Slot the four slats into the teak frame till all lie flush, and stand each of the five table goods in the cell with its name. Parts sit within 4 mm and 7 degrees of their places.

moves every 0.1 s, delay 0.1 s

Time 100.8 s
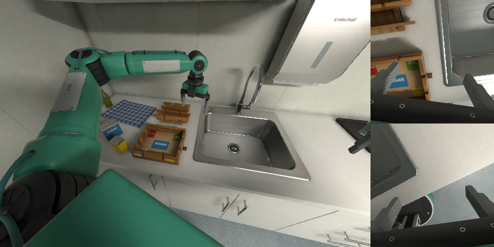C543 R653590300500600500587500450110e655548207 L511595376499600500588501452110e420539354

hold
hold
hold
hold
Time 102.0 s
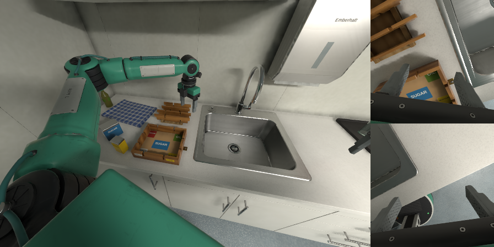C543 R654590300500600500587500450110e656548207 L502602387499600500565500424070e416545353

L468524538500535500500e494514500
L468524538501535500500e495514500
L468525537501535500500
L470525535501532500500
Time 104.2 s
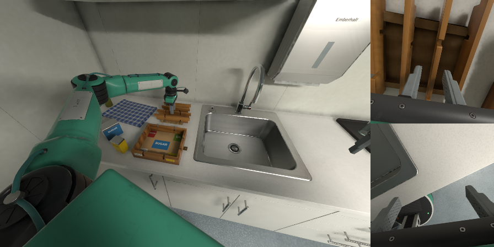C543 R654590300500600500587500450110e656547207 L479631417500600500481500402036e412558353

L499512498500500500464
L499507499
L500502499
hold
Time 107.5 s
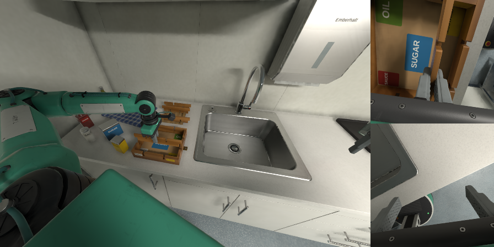C543 R654590300500600500587500450110e656548208 L464622345501600500481500402007e373559327

L499514499500500501500
L500514499
L500515499
L500515499
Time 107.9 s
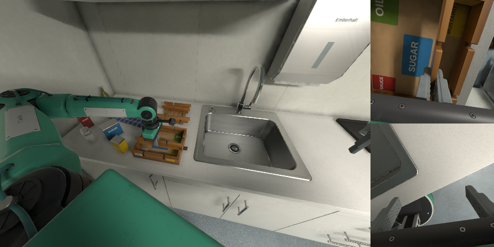C543 R654590300500600500587500450110e656548208 L464628345500600500481500402007e374560328

L499515499
L499514499
L499512499
L500506499
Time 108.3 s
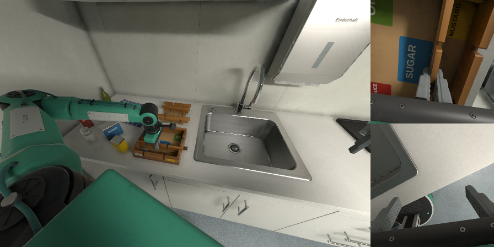C543 R654590300500600500587500450110e656548208 L464635345500600501481500402007e375561328

hold
hold
hold
L500501499500500500519
L500500499
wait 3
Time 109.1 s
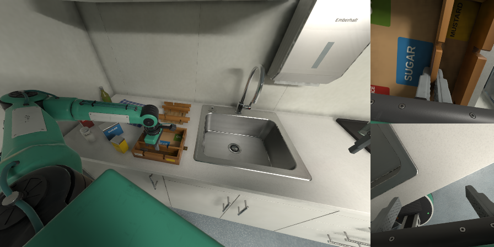C543 R654590300500600500587500450110e656548208 L464636345500600500481500402007e375561329

hold
hold
hold
L499486499
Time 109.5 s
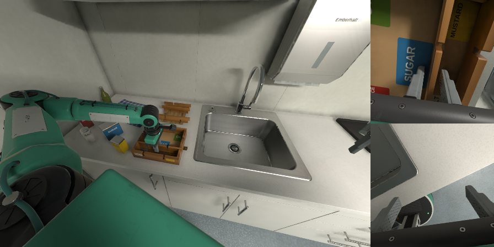C543 R654590300500600500587500450110e656548208 L464637345499600500481500402026e375561329

L499472500500499500500
L500459503500495500500
L502454509500490500510e501489501
L505462522500480500500e508488508
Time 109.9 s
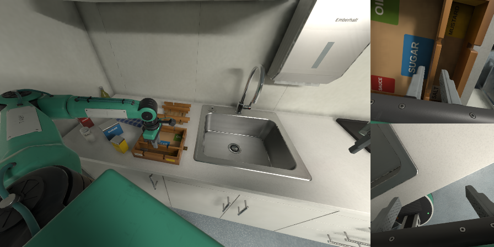C543 R654590300500600500587500450110e656548208 L464626346500600500484500401026e374560328

L508477533500470500500e513491514
L509490537499464500500e518493517
L509498538500463500500e518494517
L508501537500464500500e518494516
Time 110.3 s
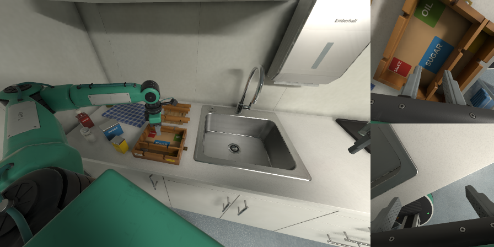C543 R654591300500600500587500450110e656548208 L467616358500600500523500403036e378556332

L508501537500464499500
L509501537501463499500
L509502537501464500500
L508501538501464500500
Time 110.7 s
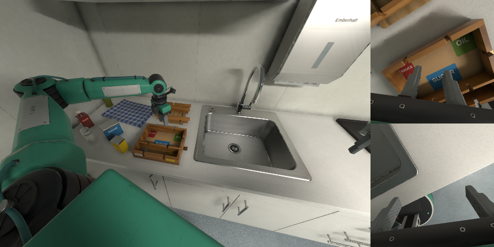C543 R654590300500600500587500450110e656548208 L471616375500600500571500429036e386554338

L508501538500464500500
L508501537500464500500e523496515
L509501536501464500500e525494515
L509501537501463500500
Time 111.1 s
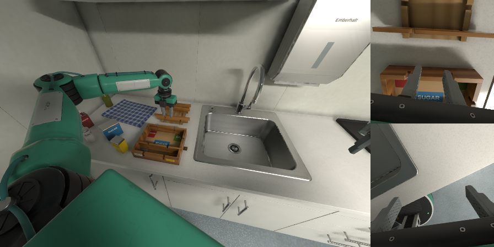C543 R654590300500600500587500450110e656548207 L475617391500600499597500475036e395553344

L509502537501463500500
L508502537501464500500
L508501537500464500500
L508501537500464499500e533500514
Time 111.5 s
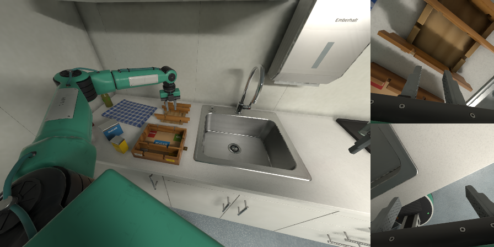C543 R654590300500600500587500450110e656548207 L478618407499600500596501529036e405553350

L509501537501464500500e534500512
L509501537501464500500e538503513
L508502537501464500500e542504513
L508504537501464500500
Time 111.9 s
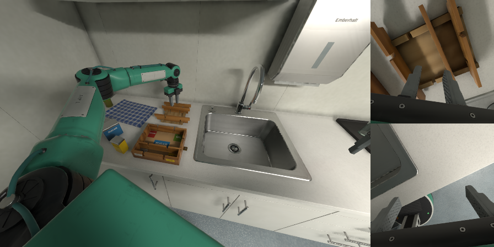C543 R654590300500600500587500450110e656548207 L482619424500600499567501574036e419554356

L508507535501466500500
L506512526501474500500
L503514516501483500500
L500510507501492500500
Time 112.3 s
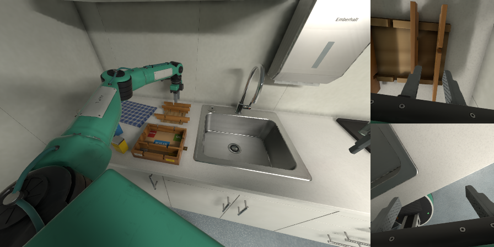C543 R653590299500600500587500450110e655548207 L486622438500600499525501597036e436557359

hold
hold
hold
L501506498
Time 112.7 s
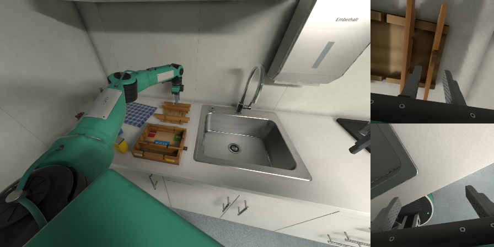C543 R653590299500600500587500450110e656548207 L486625440500600500518500598036e439559360

L502514497500501500500
L502519496
L501519497
L500515498
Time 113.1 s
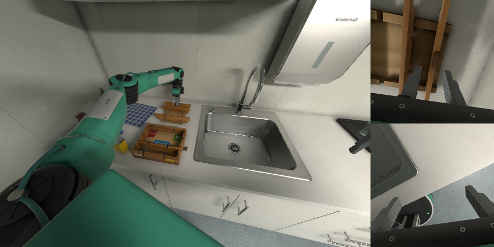C543 R653590299500600500587500450110e655548207 L487630440500600500519500598036e440561360

L499511498500500500464
L499506498
hold
L500499499
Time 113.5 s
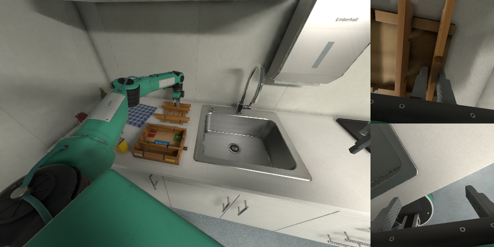C543 R653590299500600500587500450110e656548207 L487635440500600500519500598007e440564360

hold
hold
hold
L499489499e505493500
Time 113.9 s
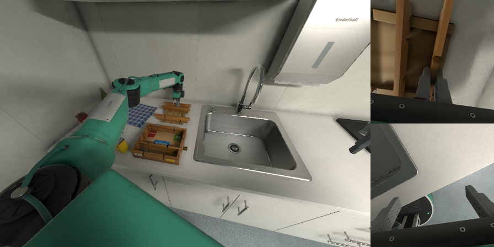C543 R653590299500600500587500450110e656548207 L487635440500600500519500598007e441564360

L498477498500501500500
L496464492500504500500
L493460482500508500500
L487466469500516500500
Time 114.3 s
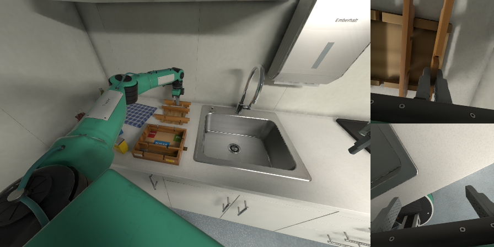C543 R653591299500600500587500450110e655548207 L486628438499600500522500598007e438560359

L482478456500523500500e449485488
L479489449499527500500e448491485
L478495448499528500500e452494483
L478498448499528500500
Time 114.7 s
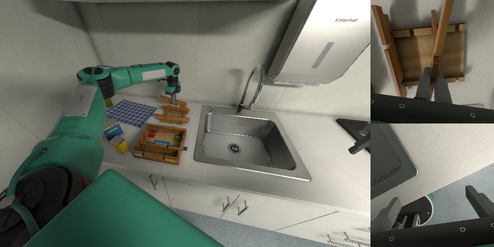C543 R654590299500600500587500450110e656548207 L480618422499600501550499587007e416552354

L479499447499528500500
L479499446499528501500
L479499447499528501500
L478499447499528500500e464505476
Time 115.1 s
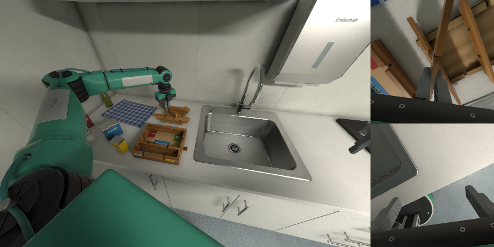C543 R654590300500600500587500450110e656548207 L471617400499600501580500560007e396553345

L478499447499528500500e465504474
L478499447499528500500e467505473
L479499448500528501500
L479501449500528501500
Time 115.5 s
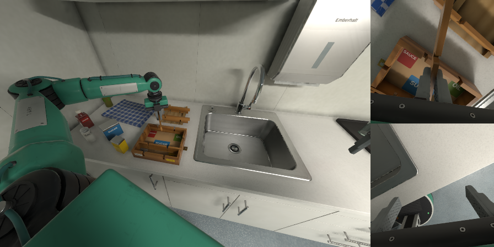C543 R654590300500600500587500450110e656548207 L462617378500600501598500522007e381555334

L480505451499526501500
L485510463499520500500
L491513477499513500500
L496510489
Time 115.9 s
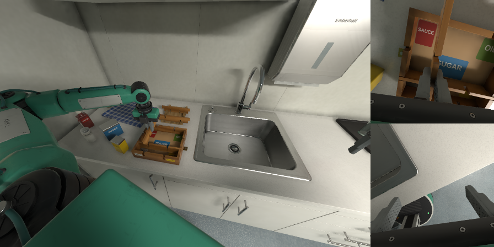C543 R654590300500600500587500450110e656548208 L455619359500600501599501486007e369560322

hold
hold
hold
L499501497
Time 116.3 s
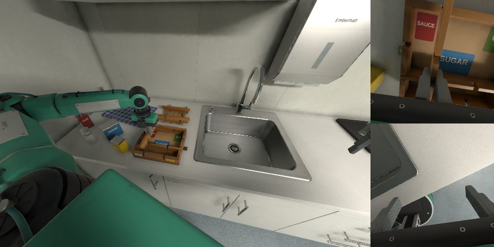C543 R654591300500600500587500450110e656548208 L454622357499600500598501481007e368560321

L499504496
L500506497500501500500
L500507498
L500508499
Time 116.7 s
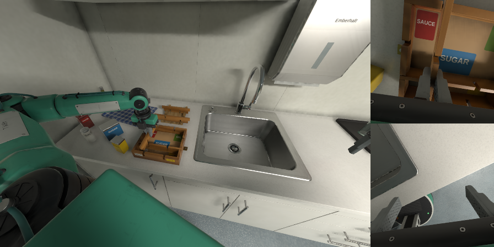C543 R654590300500600500587500450110e656548208 L454624356499600500598501481007e368561321

L500510499
L499512499
L499514499
L500515499
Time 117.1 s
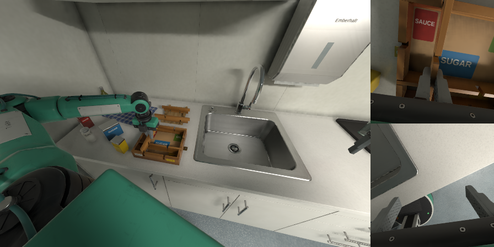C543 R654590300500600500587500450110e656548208 L454628356499600500598501480007e368561321

L500515499
L500515498
L499513497
L499507497
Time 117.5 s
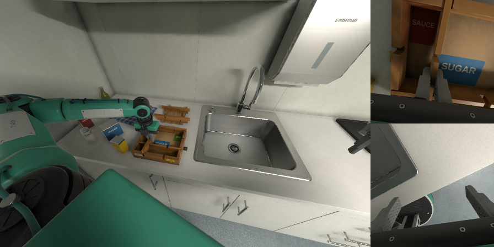C543 R654591300500600500587500450110e656548208 L454635356499600501598501480008e369562322

L499502498
hold
hold
L499500499499500500519
hold
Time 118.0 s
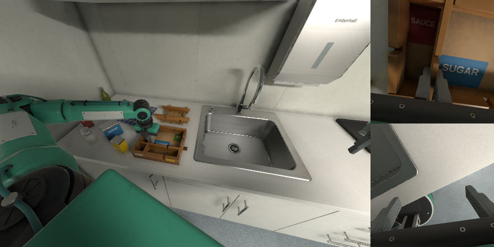C543 R654591300500600500587500450110e656548208 L454637356500600501598501480007e369562322

hold
hold
hold
hold
hold
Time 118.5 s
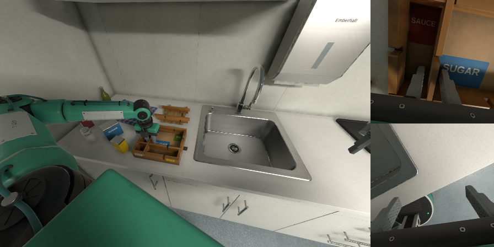C543 R654590300500600500587500450110e656548208 L454637356500600500598500480026e369562322

L500487499
L500475500
L501462501501498500500
L503456504500495500510
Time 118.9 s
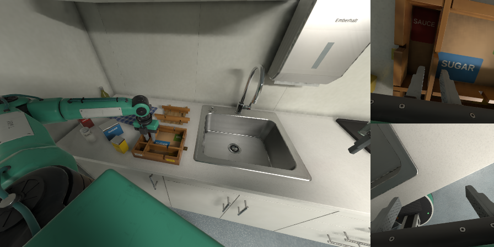C543 R654590300500600500587500450110e656548208 L454630356500600500598500481026e369562321

L508460515500485500500e511489512
L514471526500475500500e520485522
L518485532500469500500e525487527
L520496534499467500500
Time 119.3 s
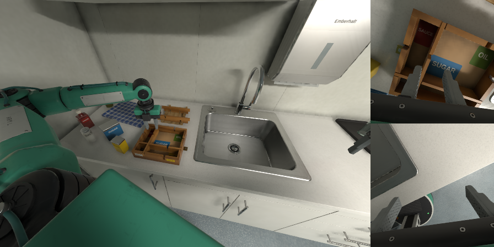C543 R654591300500600500587500450110e656548208 L458615364500600501600500507036e372558325

L520503534500466500500
L519504534501466500500
L519505534501466499500
L519505534500466499500
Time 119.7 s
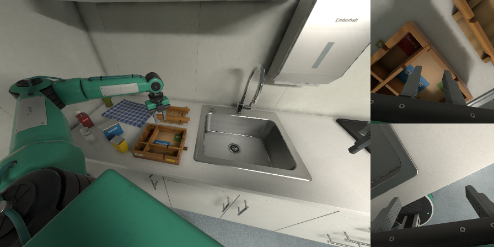C543 R654590300500600500587500450110e656548208 L467616379499600500584501555036e383554336

L519506534500466500500e531494522
L519506534501467500500e532494521
L519506533501468500500e531498519
L517509530501469499500e531501518
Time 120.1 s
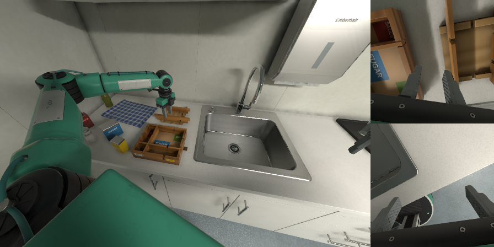C543 R654591300500600500587500450110e656548207 L475619394499600499547501588036e395553344

L513512523501476499500
L508514514501485500500
L503510506
hold
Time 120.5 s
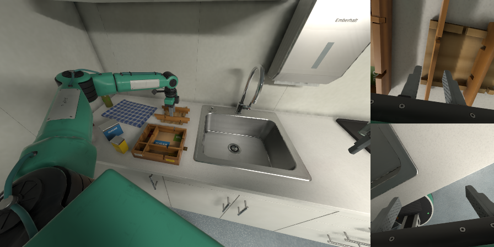C543 R654591300500600500587500450110e656548207 L480625403499600500518500598036e404554350

hold
L499498498500500500500
hold
L499501499
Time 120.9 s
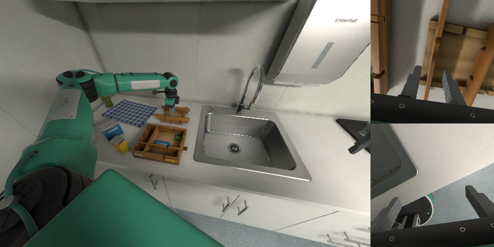C543 R654591300500600500587500450110e656548207 L480625403499600500518500598036e405554350

L499508499
L498515499500501499500
L498519499
L498520499
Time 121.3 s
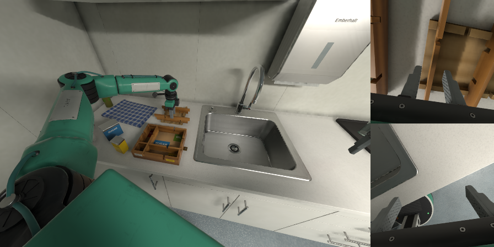C543 R654591300500600500587500450110e656548207 L480629403500600500519500598036e405555350

L499517498
L500512499500500500464
L500506499
hold
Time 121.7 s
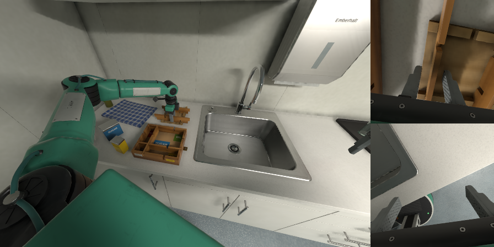C543 R654591300500600500587500450110e656548207 L479636403500600500519500598024e405558351

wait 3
L500499499
hold
hold
L499489499
L499478498500501500500e499492499
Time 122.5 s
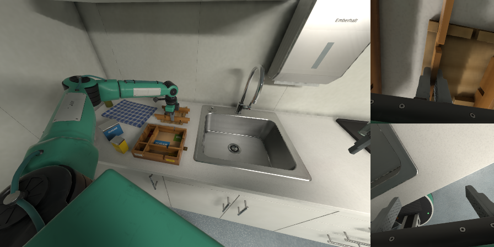C543 R654591300500600500587500450110e656548207 L480636403500600500519500598007e406559351

L498469495500508500500e496487497
L497466491500516500500e494487496
L497474488500525500500
L496487485500532500500
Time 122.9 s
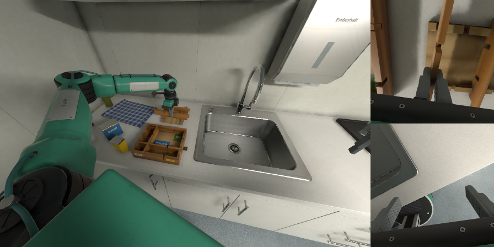C543 R654590300500600500587500450110e656548207 L479625401500600500531500595007e403554349

L495496483500535500500
L495497483500535500500
L494497483500535500500e492498495
L495497483500535500500
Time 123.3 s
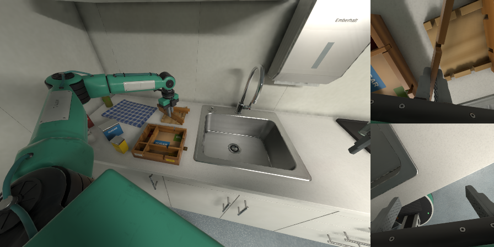C543 R654591300500600500587500450110e656548207 L477622395500600500572500569007e398554346

L495497483500535500500
L495498483500536500500
L495498483500536500500
L495498483500535500500e492500495
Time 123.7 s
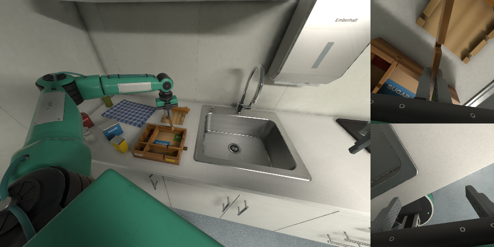C543 R654590300500600500587500450110e656548207 L475621388500600500597500523007e394554344

L495498483500535500500e493498495
L494497483500535500500
L495497483500535500500
L495497483500536500500
